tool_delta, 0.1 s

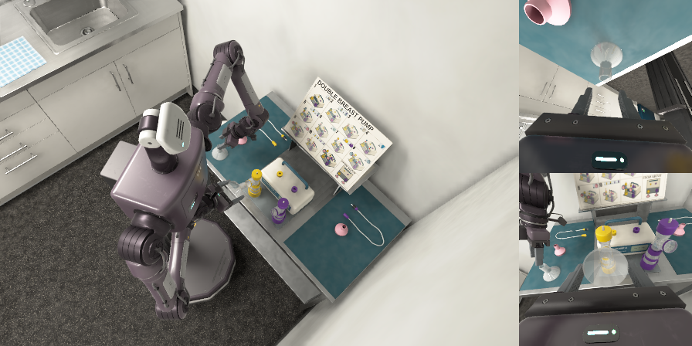R -10 1343 575, 65 50 57, 65 3 -76, 79. L -81 1439 861, -57 82 6, -11 0 -99, 48. Base. Camera 1553, 6 90 44, 100 -7 0

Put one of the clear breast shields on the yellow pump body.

R499501502499500498497 L501498503501501502500 B500500500
